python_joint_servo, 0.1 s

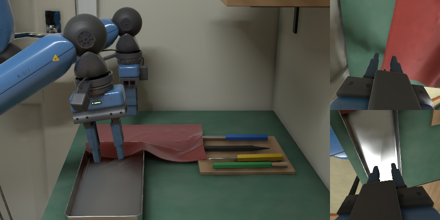R joints -15 4 117 -1 -113 -82, 454 -121 85, 15 2 -99, 98 10 15, 34. L joints 7 2 112 2 -112 0, 441 255 46, 4 -2 -100, 10 -99 3, 34. Torso joints 668. Base. Camera 631 -981 464, -8 94 -32, 100 8 0
right.servo_j([-0.258, 0.069, 2.048, -0.022, -1.969, -1.425])
right.gripper.move(0.034)
left.servo_j([0.126, 0.039, 1.960, 0.031, -1.963, -0.009])
left.gripper.move(0.034)
torso.move(0.668)
base.move(0.000, 0.000, 0.000)

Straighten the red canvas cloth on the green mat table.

left.servo_j([0.120, 0.045, 1.900, 0.029, -1.944, -0.004])
